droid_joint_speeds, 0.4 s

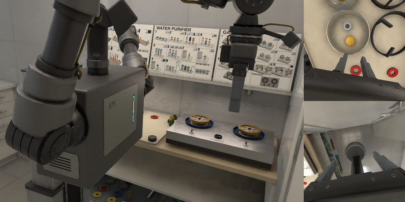R joints 164 -1 -141 92 -32 72 -172, 450 -76 479, 0 0 -100, 0 -100 0, 110. L joints 45 135 -134 92 -15 21 26, -220 720 93, -13 7 -99, 45 89 0, 40. Torso joints 722. Base. Camera 458 -642 631, -32 90 -30, 93 36 5

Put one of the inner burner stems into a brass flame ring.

[0.00, 0.00, 0.00, 0.00, 0.00, 0.00, 0.00, 0.00, 0.50, 0.03, -0.50, -0.61, -0.02, 0.25, -0.06, 0.64, 0.000, 0.000, 0.000, 0.000]
